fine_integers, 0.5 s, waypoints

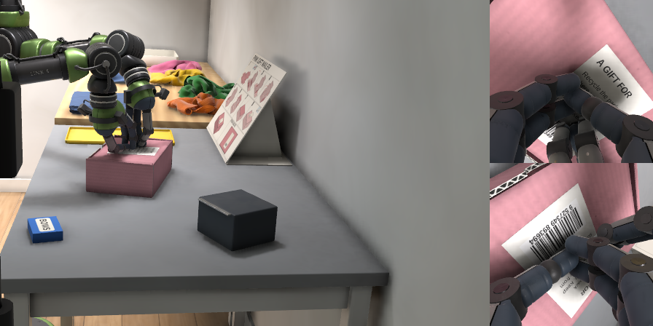R 453 18 873, 25 63 -74, 27 69 67, 0, tips 0 -3 144, 12 4 146, -12 4 146. L 478 53 874, 2 3 -100, 69 -73 -1, 0, tips 0 3 143, 12 -2 145, -12 -2 145. Base. Camera 795 -1470 1284, -3 96 -28, 100 6 7
45342,1767,87284,5236,27584,10664,0,0,-285,14371,1151,380,14640,-1151,380,14646,47757,5329,87434,-29029,-11540,-425,0,0,264,14332,1152,-165,14501,-1152,-177,14480,0,0,0

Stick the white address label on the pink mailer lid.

42592,1657,86648,5254,27623,10650,0,0,263,14068,1152,-369,14343,-1151,-368,14347,47620,5676,86402,-28926,-11500,-349,0,0,-515,14067,1152,379,14319,-1152,394,14308,-3,3,1
